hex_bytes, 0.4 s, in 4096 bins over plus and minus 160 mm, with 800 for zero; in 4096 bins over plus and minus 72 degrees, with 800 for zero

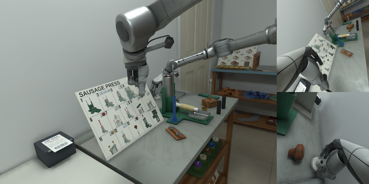R 119 413 1282, -8 97 21, -94 0 -35, 43, tips 14 21 134, 25 80 135, 7 80 135, -11 44 71. L -2 180 564, 0 100 0, 10 0 -100, 20, tips 16 -25 122, 17 -76 123, 7 -47 80, -11 -43 71. Base. Camera 1202, -2 30 96, 100 7 0

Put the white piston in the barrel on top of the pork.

7FC804862800800800969800800800800800800800800800800800800800800800800800800D03800800800800800800800800800800800800800800800
